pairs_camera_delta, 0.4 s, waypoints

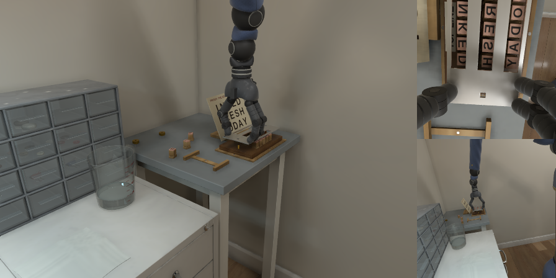R 103 -20 978, 2 93 36, 78 21 -59, 71, tips 0 -49 176, 15 45 178, -15 45 178. Base. Camera 409, -1 -93 -36

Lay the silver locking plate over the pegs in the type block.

position x=+2 y=+4 z=+0 rotation rx=+0.5 ry=-0.3 rz=-0.7 grip=-15 thumb thumb_x=+0 thumb_y=+25 thumb_z=-5 index index_x=+0 index_y=-20 index_z=-4 middle middle_x=+0 middle_y=-20 middle_z=-3 | base forward=+0 left=+0 turn_left=+0.0
